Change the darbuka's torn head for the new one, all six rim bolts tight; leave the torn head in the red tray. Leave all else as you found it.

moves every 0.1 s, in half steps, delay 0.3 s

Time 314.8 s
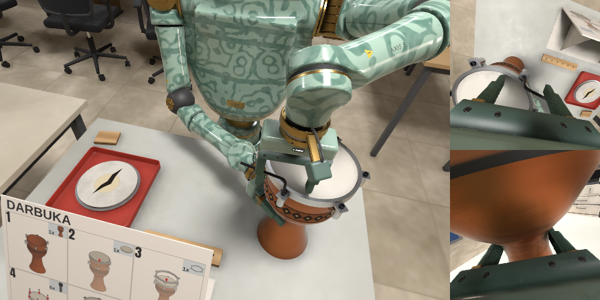C546 R553651342561510421421500439082e470640438 L533601330500600499401500517080e590542370

L582502419
L531500388
L479500387
L426500414
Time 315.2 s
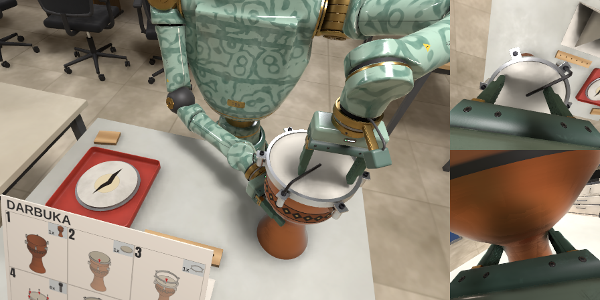C546 R553651342561510421421500439082e470640437 L555601331499600500401500517080e611541377

L397500456
L394500501
L412500541
L439498581e513464515
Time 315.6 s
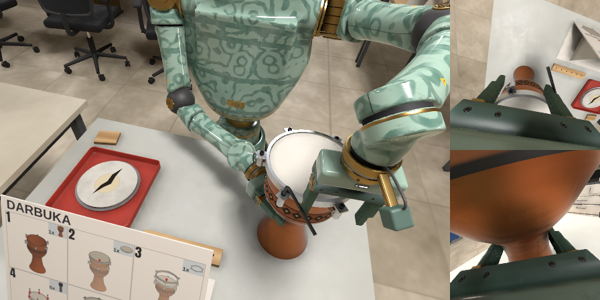C546 R553651342561510421421500439082e470640438 L545601311500600501401500517080e589547368

L472498600
L513498598
L543498579
L559498549
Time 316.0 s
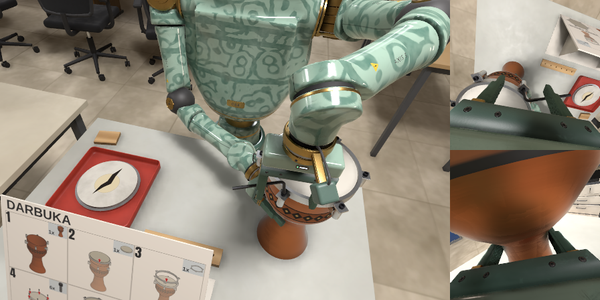C546 R553651342561510421421500439082e470640438 L531602322500600500401500517080e585544368

L557496523
L545494503
L530494495
L512494490
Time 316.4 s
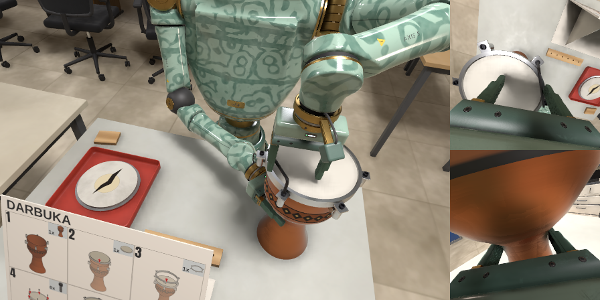C546 R553651342561510421421500439082e470640437 L540601335500600499401500517080e599539373

L495492489
L478494488
L461500482494500502500
L446508466480500504500
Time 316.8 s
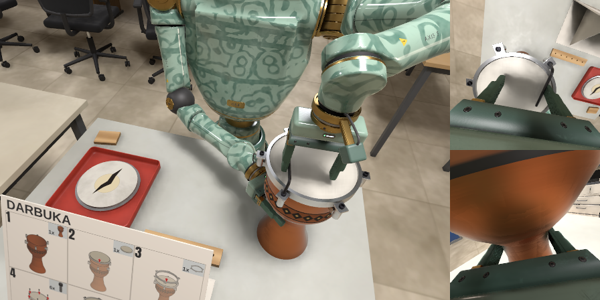C546 R553651342561510421421500439082e470640437 L545600334500600500402500517080e605539375

L446508460472500504500
L465504475
L488500493492500502500
L500498500
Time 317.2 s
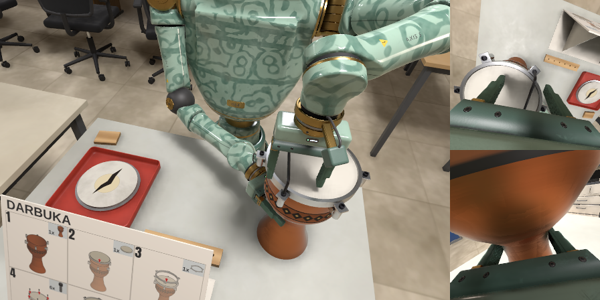C546 R553651342561510421421500439082e470640437 L536601329499600492401500517080e598540373

hold
hold
L501498502500500500460
L501498502500500500460
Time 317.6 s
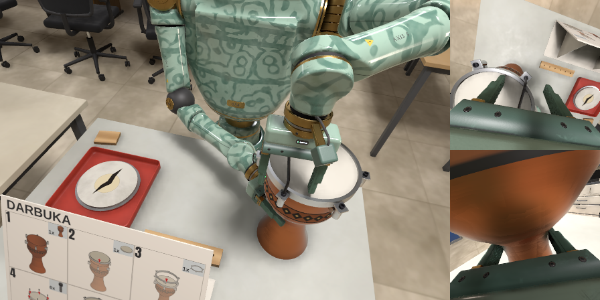C546 R553651342561510421421500439082e470640437 L533601327497599487401500517080e596540372

L501500502500500500460
L500500500500500500460
hold
hold
